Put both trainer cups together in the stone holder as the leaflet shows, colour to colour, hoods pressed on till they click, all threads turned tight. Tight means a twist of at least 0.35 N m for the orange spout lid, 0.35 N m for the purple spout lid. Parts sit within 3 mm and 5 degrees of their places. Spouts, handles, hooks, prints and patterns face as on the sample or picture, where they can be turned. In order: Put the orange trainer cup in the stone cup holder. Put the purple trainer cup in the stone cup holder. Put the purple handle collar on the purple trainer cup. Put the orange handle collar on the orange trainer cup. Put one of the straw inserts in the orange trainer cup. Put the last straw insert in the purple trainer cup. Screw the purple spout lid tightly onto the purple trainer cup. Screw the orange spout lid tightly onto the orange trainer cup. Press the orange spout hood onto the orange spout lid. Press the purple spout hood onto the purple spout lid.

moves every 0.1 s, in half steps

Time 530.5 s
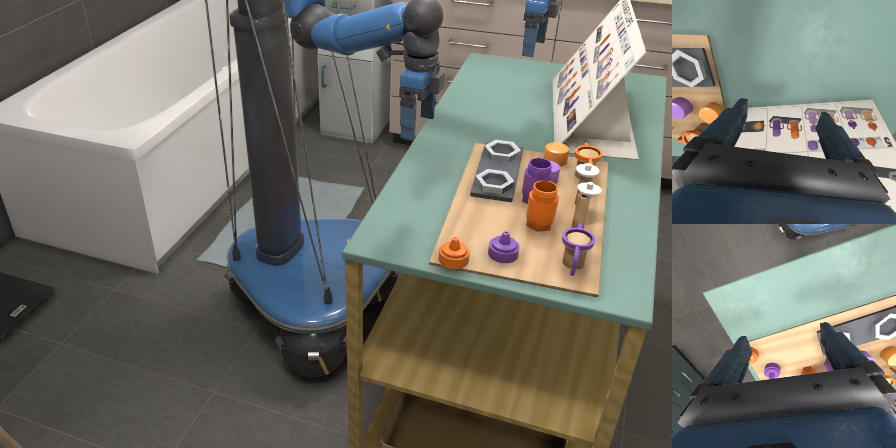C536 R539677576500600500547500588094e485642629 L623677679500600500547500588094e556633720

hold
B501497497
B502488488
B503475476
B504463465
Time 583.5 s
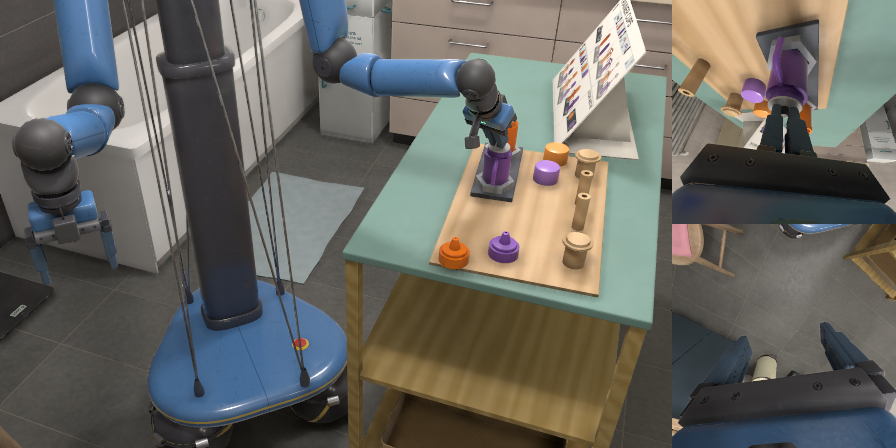C536 R393685471500600500593500537094e386649547 L587694589537583543424500565011e497652606

L499500502500500500540
L499500502500500500540
L500500500500500500540
L500500500500500500533
hold
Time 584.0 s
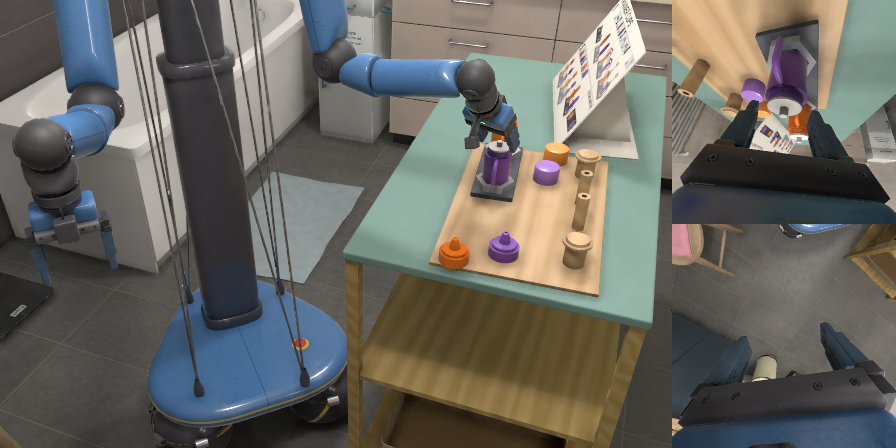C536 R393685471500600500593500537094e386649547 L586695590537583543424500565067e497652606

hold
L500498500
L500488496497496501500
L498480488497492503500
L494488467491484507500
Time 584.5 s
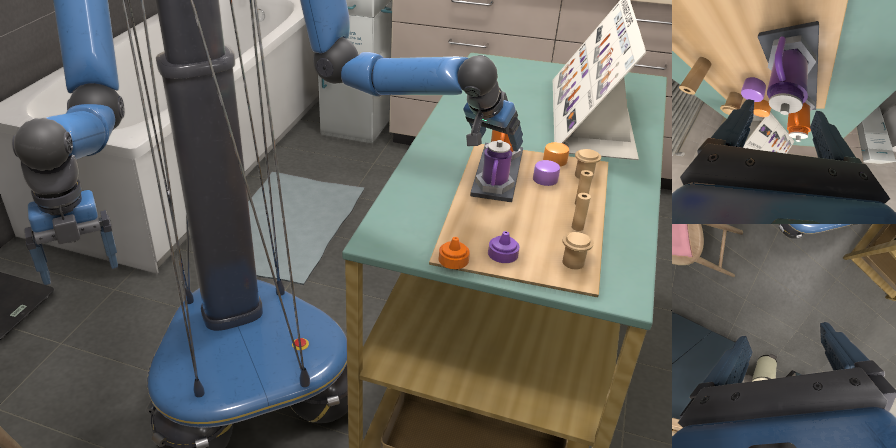C536 R393685471500600500593500537094e386649547 L586693589535583543423501563078e498652605

L492504447487476510500
L491518433485472511500
L490522429483472510500
L490522429481472509500
L490524429481470509500
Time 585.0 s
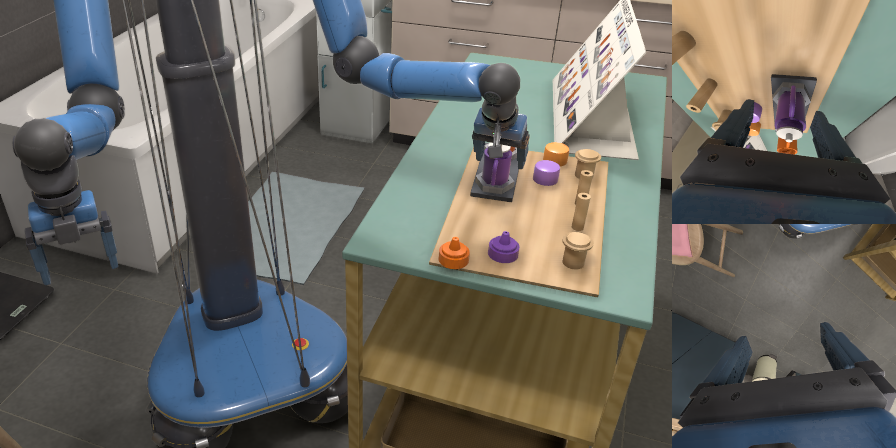C536 R393685471500600500593500537094e386649547 L584696573519591537410501544078e509648596

L491522427479470509500
L491522427478470506500
L491522427479470504500
L492522425479472504500
L494522426480472502500
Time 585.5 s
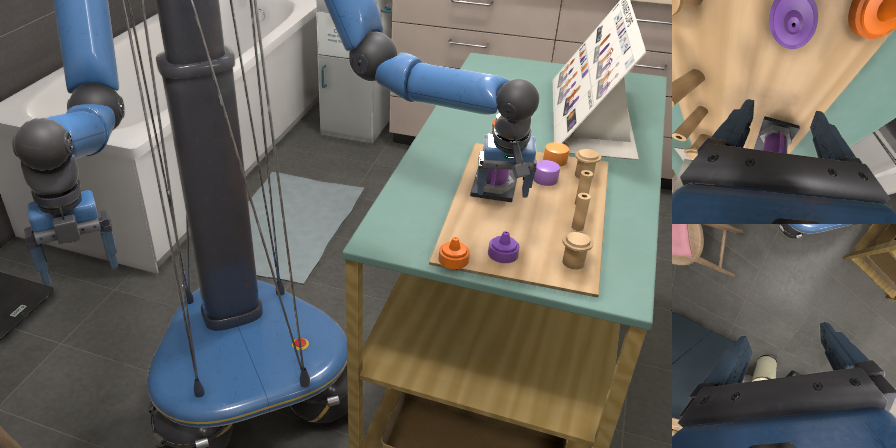C536 R393685471500600500593500537094e386649547 L582703550503598520401500513078e517643588

L494522426478470502500
L494520426478470500500
L496520431479472498500
L498516447483480499500
L497510464489486500500
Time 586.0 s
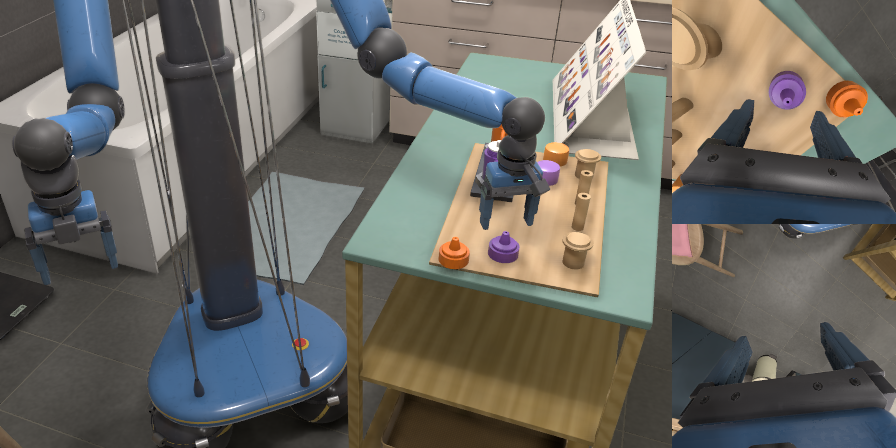C536 R393685471500600500593500537094e386649547 L580709531500600503401500487078e521639582

L499504482494492500500
hold
hold
hold
hold
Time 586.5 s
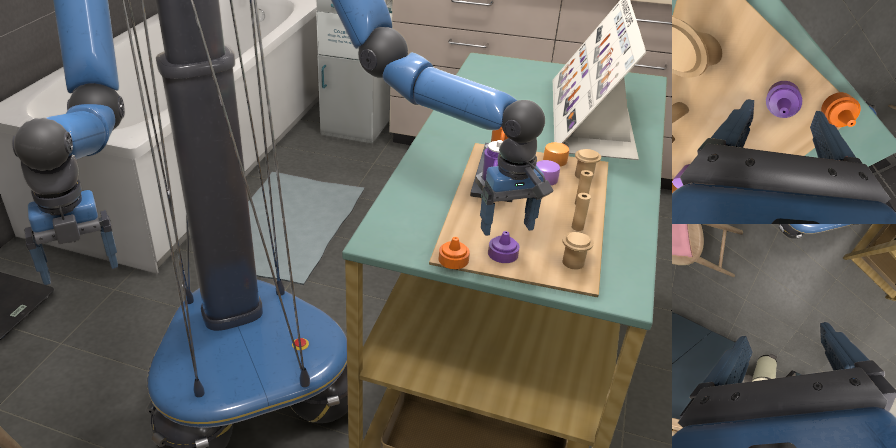C536 R393685471500600500593500537094e386649547 L580709529500600500401500483078e521638581

hold
L500514500
L500532500
L500548500
L500556500
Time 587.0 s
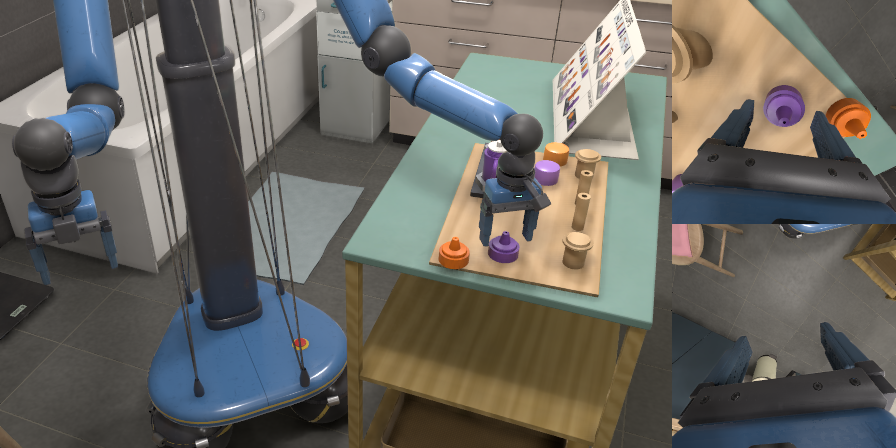C536 R393685471500600500593500537094e386649547 L580718529500600500401500483078e523637580

L500546500
L500530500
L500514500
L499504502
hold
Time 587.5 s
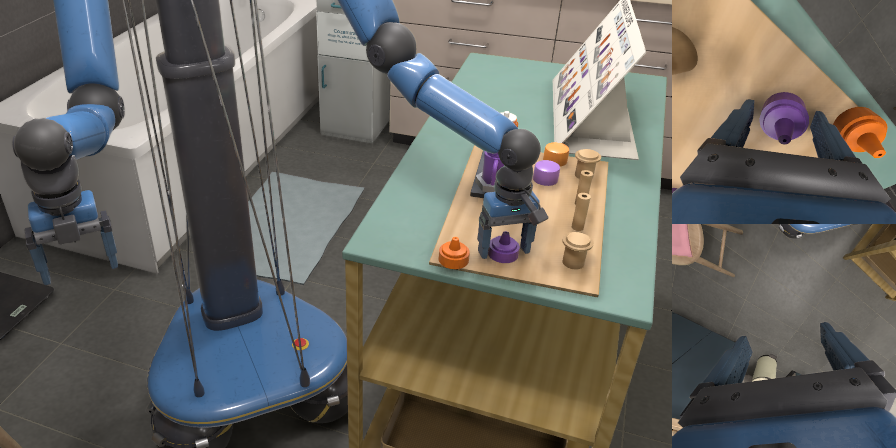C536 R393685471500600500593500537094e386649547 L580724529500600500401500484078e525635578

hold
L500500500501500498478
hold
L500500500500500500500
hold
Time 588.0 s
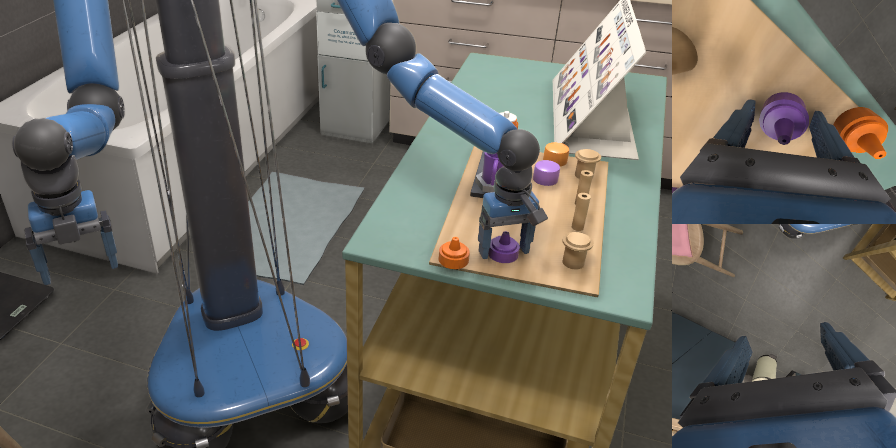C536 R393685471500600500593500537094e386649547 L580724529500600500401500484068e525635578

hold
hold
L500494500
L499478502500496500500
L500456506500490500496
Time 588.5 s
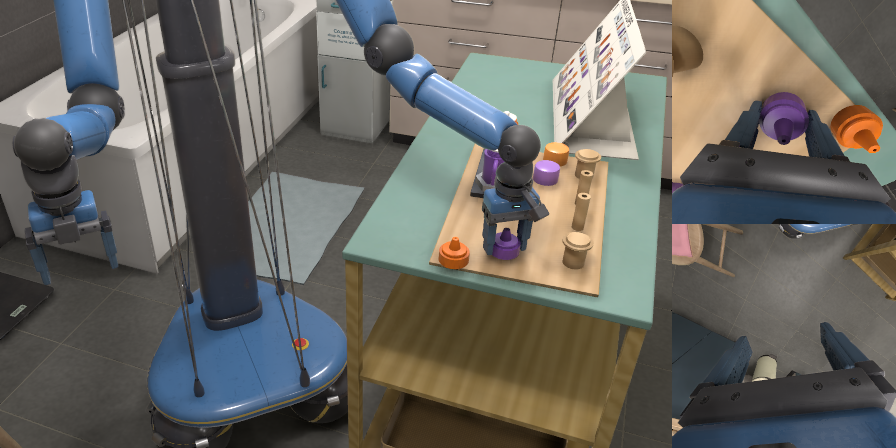C536 R393685471500600500593500537094e386649547 L580720529500600500402500481059e524636579

L503432525500480500500
L505416545500470500500
L507420568500466500500
L508432586502466501500
L511444595501466503500
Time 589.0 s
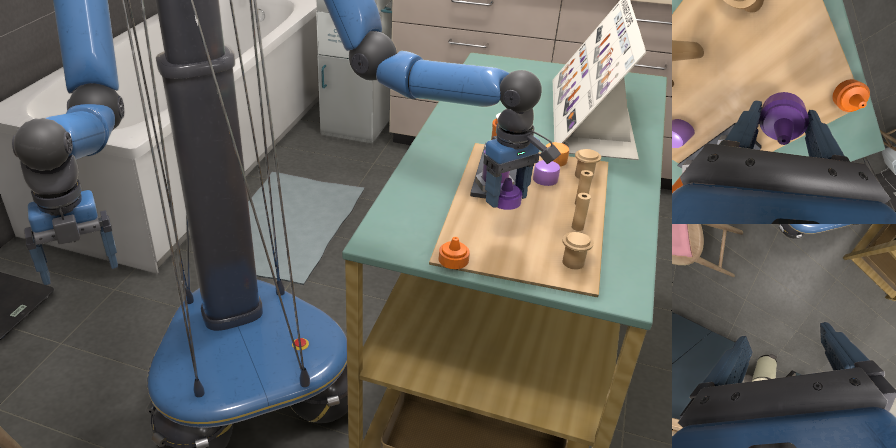C536 R393685471500600500593500537094e386649547 L582700546501600500411500454059e517644591

L511454600501466503500
L512460602502466501500
L511464604502466501500
L512466607502466501500
L512468607500466500500
